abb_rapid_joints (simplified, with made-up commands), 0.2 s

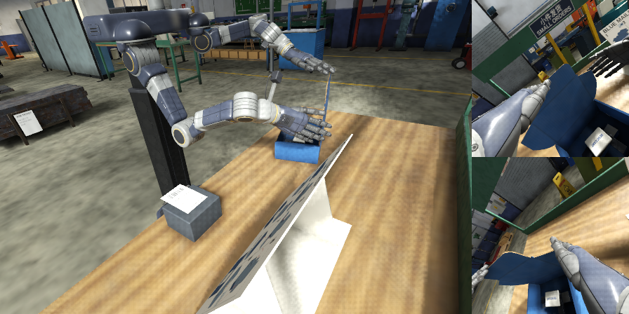R joints 16 40 0 73 56 -79 45, 636 -148 211, 8 97 -22, 90 -17 -41, 28, tips 55 104 74, 26 141 101, 4 154 102, -17 145 97, -39 121 88. L joints 35 97 -93 93 55 -47 59, 609 53 252, 26 -14 -95, -91 30 -29, 29, tips 56 -104 74, 27 -141 100, 4 -154 102, -18 -145 97, -39 -120 89. Torso joints 576. Base. Camera 743 -905 521, -37 77 -53, 92 38 -8
T_ROB_R: MoveAbsJ [16.1,40.3,-0.2,73.3,56.4,-78.9,45.0], v10, fine, tool0;
T_ROB_R: g_MoveTo 28.2;
T_ROB_R: Set_thumb [55.3,103.8,74.2];
T_ROB_R: Set_index [26.4,140.6,100.7];
T_ROB_R: Set_middle [4.0,153.6,102.2];
T_ROB_R: Set_ring [-17.3,144.8,97.2];
T_ROB_R: Set_little [-39.4,120.9,87.9];
T_ROB_L: MoveAbsJ [34.8,97.3,-92.5,93.5,55.4,-47.3,58.5], v10, fine, tool0;
T_ROB_L: g_MoveTo 28.6;
T_ROB_L: Set_thumb [55.6,-103.8,74.2];
T_ROB_L: Set_index [26.6,-140.8,100.4];
T_ROB_L: Set_middle [4.4,-153.9,101.6];
T_ROB_L: Set_ring [-17.8,-145.2,97.3];
T_ROB_L: Set_little [-39.1,-119.6,89.3];
Set_torso [575.7];
Set_base [0.0,0.0,0.0];

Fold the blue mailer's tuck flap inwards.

T_ROB_R: MoveAbsJ [16.1,40.2,-0.2,73.0,56.4,-78.7,44.8], v10, fine, tool0;
T_ROB_R: g_MoveTo 28.3;
T_ROB_R: Set_index [27.1,143.3,97.1];
T_ROB_R: Set_middle [4.0,153.5,102.2];
T_ROB_R: Set_ring [-17.2,144.9,97.1];
T_ROB_R: Set_little [-39.7,122.5,85.4];
T_ROB_L: MoveAbsJ [36.3,96.0,-93.7,98.1,51.3,-48.3,62.7], v150, fine, tool0;
T_ROB_L: g_MoveTo 28.5;
T_ROB_L: Set_thumb [56.2,-104.0,73.7];
T_ROB_L: Set_index [27.0,-143.4,97.0];
T_ROB_L: Set_middle [4.4,-154.1,100.9];
T_ROB_L: Set_ring [-17.9,-145.4,96.5];
T_ROB_L: Set_little [-40.3,-123.0,84.9];
Set_torso [577.0];
Set_base [0.1,-0.1,0.0];
